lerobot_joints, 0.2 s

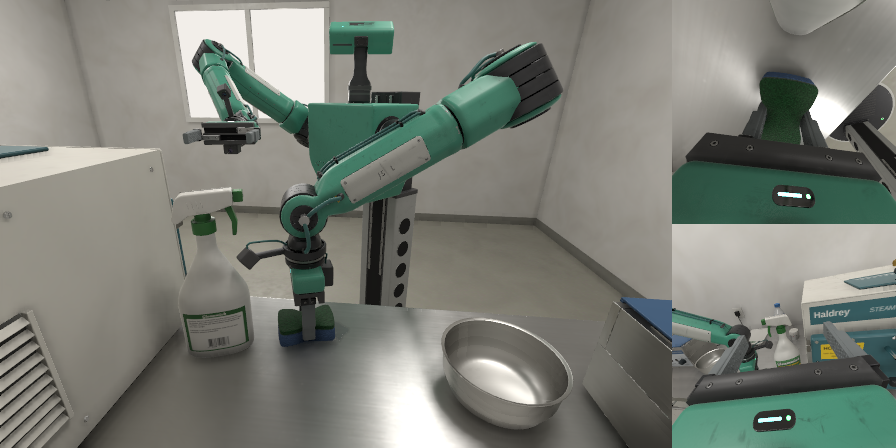R joints 126 13 -122 114 -17 -41 -37, 577 163 315, 58 82 0, 82 -58 -1, 110. L joints -51 124 29 103 105 -60 5, 553 426 20, 1 1 -100, -46 -89 -1, 46. Torso joints 626. Camera 806 821 388, -58 -73 -36, -78 62 1
{"right_j1.pos": 126.3, "right_j2.pos": 13.3, "right_j3.pos": -121.9, "right_j4.pos": 113.9, "right_j5.pos": -16.7, "right_j6.pos": -40.8, "right_j7.pos": -37.3, "right_grip.pos": 100, "left_j1.pos": -51.1, "left_j2.pos": 123.8, "left_j3.pos": 29.5, "left_j4.pos": 103.4, "left_j5.pos": 105.1, "left_j6.pos": -60.4, "left_j7.pos": 5.1, "left_grip.pos": 42, "t1.pos": 626.0}

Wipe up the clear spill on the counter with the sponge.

{"right_j1.pos": 126.3, "right_j2.pos": 13.3, "right_j3.pos": -121.9, "right_j4.pos": 113.9, "right_j5.pos": -16.6, "right_j6.pos": -40.8, "right_j7.pos": -37.3, "right_grip.pos": 100, "left_j1.pos": -50.4, "left_j2.pos": 124.2, "left_j3.pos": 29.1, "left_j4.pos": 106.7, "left_j5.pos": 104.3, "left_j6.pos": -59.7, "left_j7.pos": 8.6, "left_grip.pos": 40, "t1.pos": 625.9}
